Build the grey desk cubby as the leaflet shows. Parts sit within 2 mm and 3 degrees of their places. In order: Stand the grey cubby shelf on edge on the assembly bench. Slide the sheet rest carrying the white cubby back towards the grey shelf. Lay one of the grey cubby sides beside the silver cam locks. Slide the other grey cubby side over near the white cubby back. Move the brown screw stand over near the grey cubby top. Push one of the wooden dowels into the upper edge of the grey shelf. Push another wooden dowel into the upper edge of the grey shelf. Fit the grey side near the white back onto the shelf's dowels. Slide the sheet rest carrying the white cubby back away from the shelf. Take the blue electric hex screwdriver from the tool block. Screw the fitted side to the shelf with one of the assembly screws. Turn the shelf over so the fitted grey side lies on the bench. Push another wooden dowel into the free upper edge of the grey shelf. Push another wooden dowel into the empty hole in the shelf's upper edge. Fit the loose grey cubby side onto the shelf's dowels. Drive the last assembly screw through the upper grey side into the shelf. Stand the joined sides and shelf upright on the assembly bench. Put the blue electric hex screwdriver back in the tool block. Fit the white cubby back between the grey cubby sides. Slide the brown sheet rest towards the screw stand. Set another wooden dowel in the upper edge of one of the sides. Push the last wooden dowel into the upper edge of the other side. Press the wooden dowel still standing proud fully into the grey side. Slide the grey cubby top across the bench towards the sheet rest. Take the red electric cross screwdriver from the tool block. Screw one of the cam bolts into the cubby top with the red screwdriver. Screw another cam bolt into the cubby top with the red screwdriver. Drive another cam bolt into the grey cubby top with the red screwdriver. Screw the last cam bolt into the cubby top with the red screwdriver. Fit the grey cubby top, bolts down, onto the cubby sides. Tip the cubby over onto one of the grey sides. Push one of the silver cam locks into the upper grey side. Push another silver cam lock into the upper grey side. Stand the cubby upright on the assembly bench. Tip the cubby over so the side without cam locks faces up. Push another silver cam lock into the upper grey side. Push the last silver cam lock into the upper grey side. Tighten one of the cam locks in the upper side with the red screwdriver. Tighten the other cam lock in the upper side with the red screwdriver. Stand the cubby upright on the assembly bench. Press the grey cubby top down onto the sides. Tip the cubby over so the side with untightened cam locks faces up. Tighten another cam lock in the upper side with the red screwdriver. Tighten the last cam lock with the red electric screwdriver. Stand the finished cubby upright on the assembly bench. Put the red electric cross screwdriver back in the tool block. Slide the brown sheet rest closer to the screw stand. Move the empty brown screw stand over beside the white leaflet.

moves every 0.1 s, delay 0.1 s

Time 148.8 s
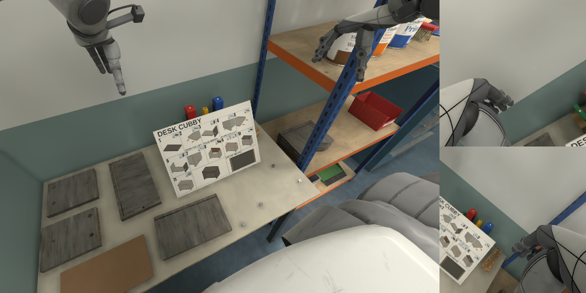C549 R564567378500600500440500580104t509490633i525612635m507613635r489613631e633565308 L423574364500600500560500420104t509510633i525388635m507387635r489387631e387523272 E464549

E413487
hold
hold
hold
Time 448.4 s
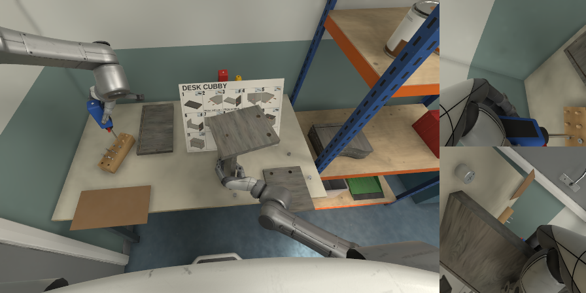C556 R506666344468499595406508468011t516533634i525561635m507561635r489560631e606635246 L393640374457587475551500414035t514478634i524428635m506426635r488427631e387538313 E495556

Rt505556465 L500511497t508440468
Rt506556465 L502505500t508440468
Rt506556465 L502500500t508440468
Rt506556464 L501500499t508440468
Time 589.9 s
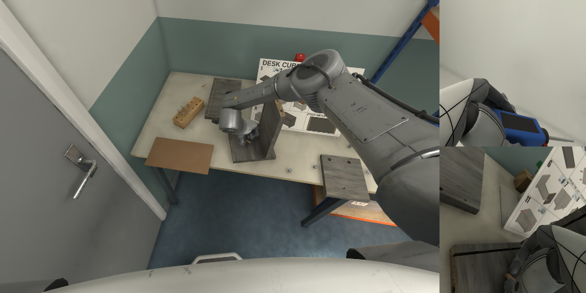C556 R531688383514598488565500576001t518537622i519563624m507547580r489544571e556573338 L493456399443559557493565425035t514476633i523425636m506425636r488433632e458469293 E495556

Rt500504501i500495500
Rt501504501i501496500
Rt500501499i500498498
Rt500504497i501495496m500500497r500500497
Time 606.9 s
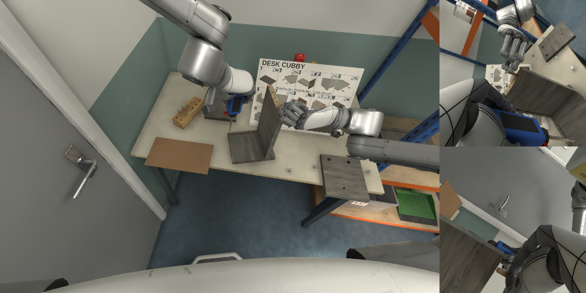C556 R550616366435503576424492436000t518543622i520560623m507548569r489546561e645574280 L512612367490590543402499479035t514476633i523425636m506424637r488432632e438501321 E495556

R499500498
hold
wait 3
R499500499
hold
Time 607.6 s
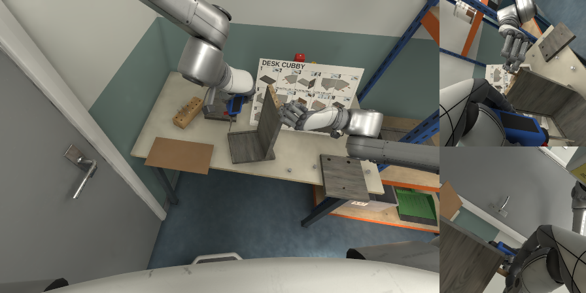C556 R550617366435503576424492436000t518543622i520560623m507548569r489546561e644574280 L512612367490590543402499479035t514475633i523425636m505424637r487432632e438501321 E495556

R499500499
R499500498
R499501498
R499501498
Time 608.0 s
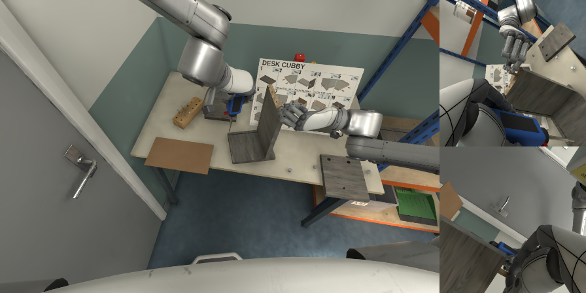C556 R550617366435503576424492436000t518543622i520560623m507548569r489546561e644575280 L512612367490590543402499479035t514475633i523425636m505424637r487432632e438501320 E495556

hold
R499501499
hold
R499501498
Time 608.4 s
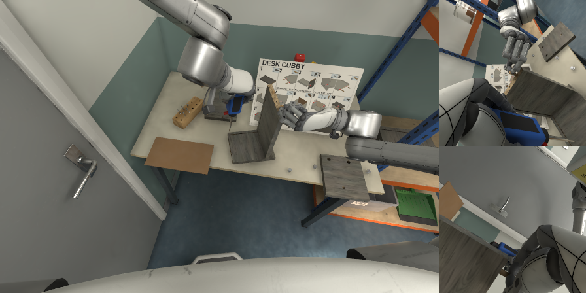C556 R550618367435502576424492436000t518543623i520560624m507548569r489546561e644575281 L512612367490590543402499479035t514475633i523425636m505424637r487432632e438501321 E495556

hold
hold
R499500499
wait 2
Rt501503499i500498499
R499499499t500501500i500499500 Lt512441466r501505498
Rt500499500i500501500
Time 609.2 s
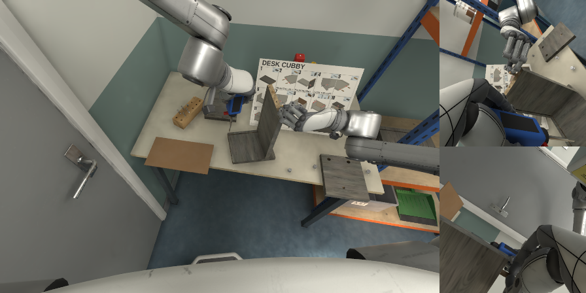C556 R550618367435502576424492436000t518543623i519560624m507548569r489546561e644575281 L512612367490590543402499479035t514475633i523425636m505424637r487432632e438501321 E495556

R499498499
Rt500498500i500502500
R498497499t500498500 Lt512441466r501506498
Rt499495500i499506500m500500501 Lt512441466
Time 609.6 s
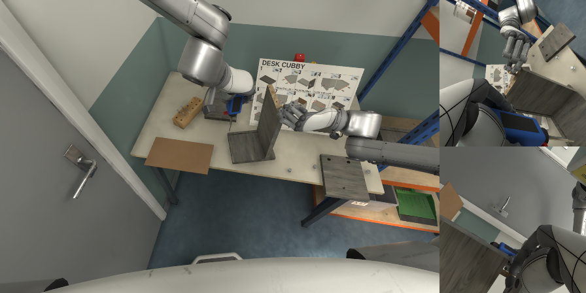C556 R550618366435503576424492436000t518542623i519562624m507548569r489546561e644575280 L511612367490590543402499479035t514476633i523425636m505424637r487432632e438501321 E495556

R499498498t499491500i499508500m500499505r500499505 Lt512441466
Rt499491500i499507500m500499507r500499506 Lt511441466
Ri499503500m500499508r500499506 Lt511441466r502505498
Rm500500505r500499504 Lt511441466
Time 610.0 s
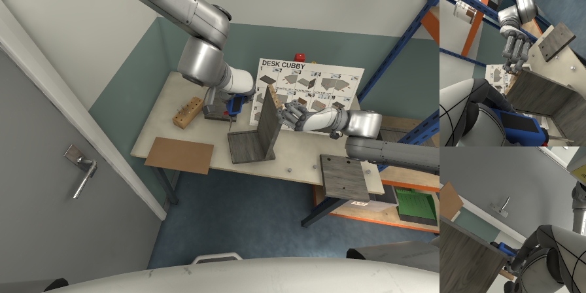C556 R550618366435503576424492436009t517533623i518570624m507547575r489545566e644575280 L512612367490590543402499479035t514476633i523425636m505424637r487432632e438501321 E495556

Rt499496503i499505505 Lt511441466
Rt497486510i498518511r500500502 Lt511441466r501507498
Rt494471512i498532511m500500501 Lt511441466
Rt494466507i500534504m500500501r500500502 Lt511441466
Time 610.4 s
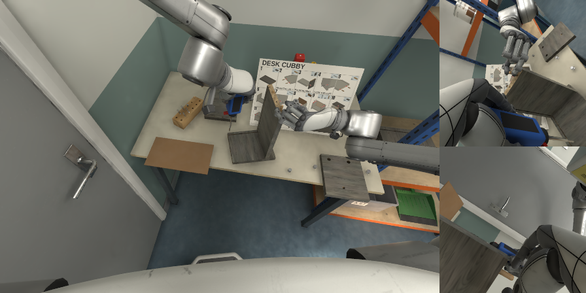C556 R550618366435503576424492436025t514523630i516583633m507547579r489544570e644575280 L512612367490590543402499479035t514476633i523425636m505424637r487432632e438501321 E495556

Rt496472500i501523499m500500501 Lt511441466r501504499
Rt498485498 Lt511441466
Lt511441466
Lt511441466r502503499
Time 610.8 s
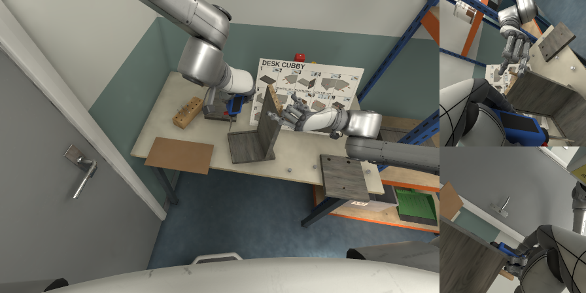C556 R550618366435503576424492436073t509490633i517612634m507547580r489544571e644575280 L512612367490590543402499479035t514476633i523425636m505424637r487432632e438501321 E495556

Lt511441466
Lt511441466
Lt511441466r501505498
Rt500502501i500498501 Lt511441466
R502497494t501505500i500491501 L496494502501496500500t511441466
R508494487t501508500i499488501 L492486509503491501500t511441466r501506498
R512487483t502510500i500487500 L488479514504487501500t511441466
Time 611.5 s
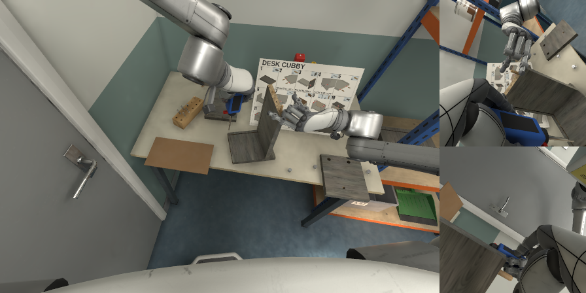C556 R551617365435503576424492436067t509493633i517606636m507547580r489544571e645575280 L511611368488589544403499475035t514476633i523425636m505424637r487432632e438501320 E495556

R513478482499500500500i500490500 L486474517505485501500t511441466
R508476486496501497500i500490500 L485473519505483502500t511441466
R501481492491502493500t501502498i500489500 L484472521505482502500t511441466
R496487498487502490500t501505500i500489500 L484470521506482502500t511441466
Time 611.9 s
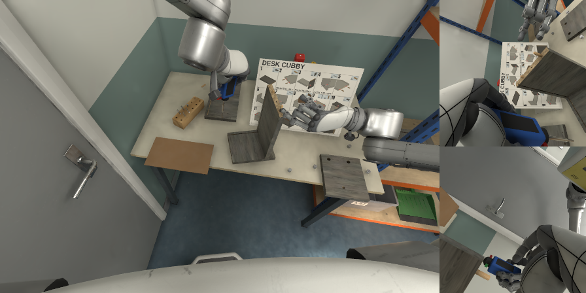C556 R555610360436508577423492437051t511502634i516592635m507547580r489544571e649566274 L505601377476586545411499454035t514476633i523425636m505424637r487432632e437496318 E495556

R494493501485501488500t501508500i500489500 L484469522506483502500t511441466
R492495502485501488500t502510500i500489500 L484467522506483502500t511441466
R492495503485502488500t502511500i500489500 L485465523506483501500t510441466
R493495502485502489500t502511500i500489500 L485464522506483501500t510441466
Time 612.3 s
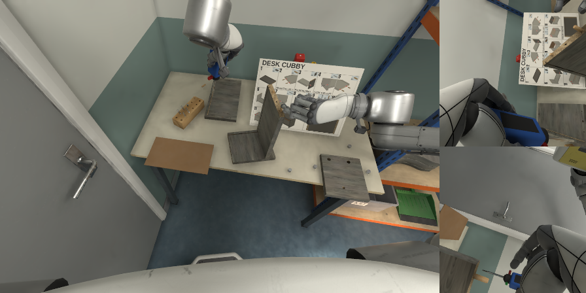C556 R553608360442534574420492441034t512512634i516578635m507547580r489544571e649554276 L498588386463582544425502433035t514476633i523425636m505424637r487432632e440490314 E495556

R492495502486502489500t501509500i500489500 L485463522506483501500t510441466
R492496502486502489500t501508500i500495500 L484464523506483501500t510441466
R492496503485502488500t501509501i500495500 L484464525505483501500t510441466
R492496503484502488500t501510501 L483465526505482500500t510441466
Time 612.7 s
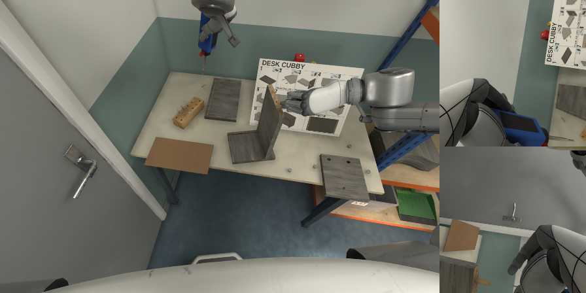C556 R551608362451556567417494445018t514523634i516567636m507547580r489544571e647545283 L491574397451578539444507418035t514476633i523425636m505424637r487432632e443486312 E495556

R491495504484502489500t501510500 L483465526505482499500t510441466
R491495503485502489500t500502499i500497499 L484465525505483499500t510441466
R491496503485502488500t500505498i501494498m500500498r500500498e479474530 L485466525505483500500t510441466
R492496503485502489500t500501500i500501500m500500501r500499500e477475530 L485468524505484500500t510441466
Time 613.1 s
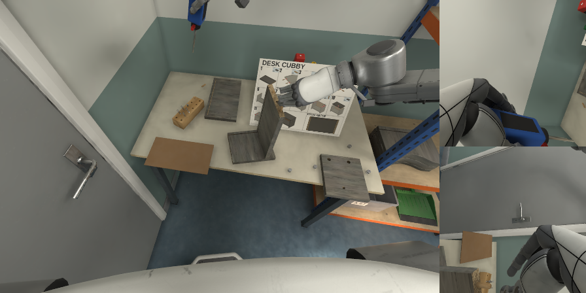C556 R548608363464576554414496449007t515532634i517564635m507547580r489544571e641535292 L484560407443576530467512407035t514476633i523425636m505424637r487432632e447487312 E495556

R492496503486502490500t501503501i500502501m500500501 L486472521505486500500t510442466
R493497503489501491500t500502501r500500501 L488477517504489500500t510442466
R494497502491501493500t500501500i500499500 L491481512503491500500t510442466
R497497500495501495500t500502500i499500500 L494487507502494500500t510442467
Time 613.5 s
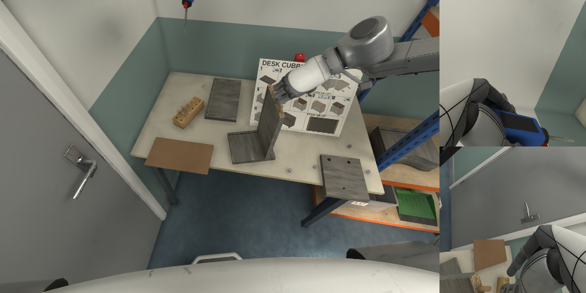C556 R546608364477589540413499451004t516535634i517564636m507547580r489543571e633526302 L479550416438575522485517403035t514476633i523425636m505424637r487432632e452491314 E495556

R498498498 Lt510442467
Ri500501500 L499497498501500500500t510442467
L499498497t510442467
Lt510442467
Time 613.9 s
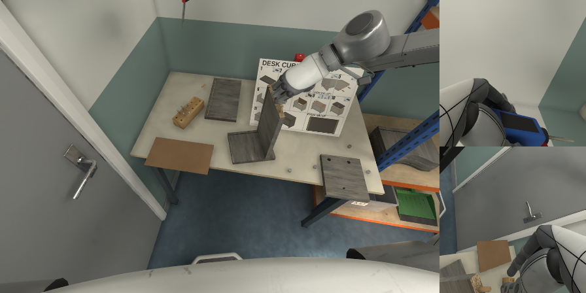C556 R546608364480591537412500452003t516536634i517564636m507547580r489544571e630523304 L478548417437575521489518402035t514476633i523425636m505424637r487432632e454492314 E495556

Lt510442467
Lt510442467
R498499499 L499499500t510442467
Lt510442467
